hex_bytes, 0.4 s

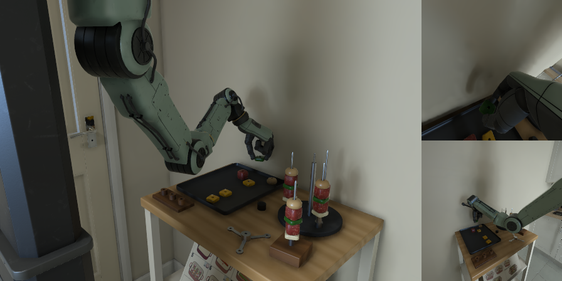R 181 480 1247, 3 99 14, 98 0 -21, 17, tips 19 31 149, 20 81 150, 8 54 76, -14 51 67. Base. Camera 584, 0 32 95, 100 1 0

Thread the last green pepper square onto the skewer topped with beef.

5E5A395748927F747BFAD800800800800800800800800800800800800800800800
